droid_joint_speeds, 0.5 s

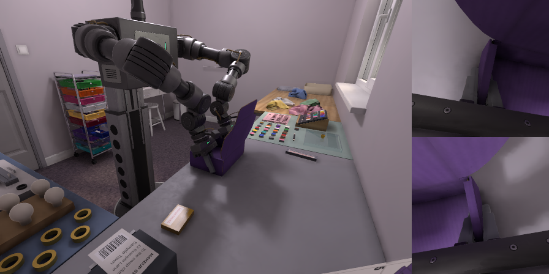R joints 83 16 -122 102 -55 -40 -7, 531 -140 782, 45 -1 -89, 0 -100 1, 9. L joints 82 8 -120 98 -59 -40 -2, 533 85 783, 47 0 -89, 0 -100 0, 9. Torso joints 747. Base. Camera 835 -732 1197, -46 80 -39, 86 51 2

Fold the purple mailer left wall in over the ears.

[0.00, 0.00, 0.00, 0.00, 0.00, 0.00, 0.00, 1.00, 0.01, 0.00, 0.01, 0.01, -0.02, 0.00, 0.02, 1.00, 0.001, 0.000, 0.000, 0.000]
